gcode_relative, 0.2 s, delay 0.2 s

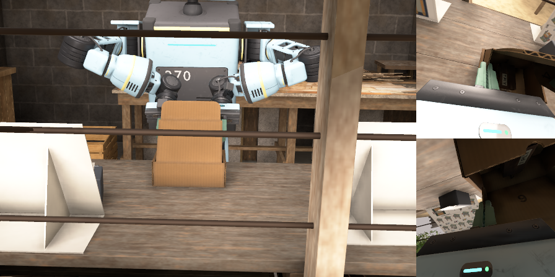R 493 -78 126, 83 -3 -55, 8 100 6, 2. L 494 102 125, 84 -1 -55, 0 -100 1, 2. Base. Camera 1903 64 491, -97 0 -26, 0 100 1

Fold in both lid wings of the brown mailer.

T1 G91 G1 X0.2 Y-0.5 Z-0.9 A0.3 B-0.1 C-0.1 S19.7
T2 G91 G1 X-0.1 Y-0.2 Z-0.6 A-0.2 B0.0 C0.3 S0.0
